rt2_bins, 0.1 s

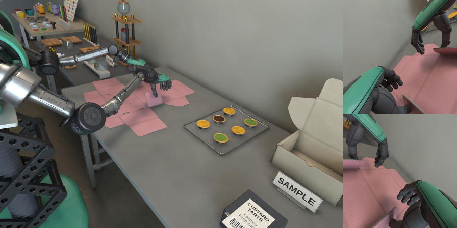R 682 -80 60, 24 13 -96, 84 46 28, 46, tips 16 17 124, 21 77 125, 4 77 126, -12 78 122, -28 80 109. L 682 82 63, 25 -13 -96, -82 49 -28, 45, tips 15 -17 125, 21 -77 125, 4 -77 125, -12 -78 122, -28 -80 109. Base. Camera 118 -959 594, 50 68 -54, 82 -56 5

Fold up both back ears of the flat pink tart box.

0 128 134 120 128 128 128 136 128 128 128 128 128 128 128 128 128 128 128 128 128 128 128 128 122 121 128 127 129 137 128 128 128 128 128 128 128 128 128 128 128 128 128 128 128 128 128 128
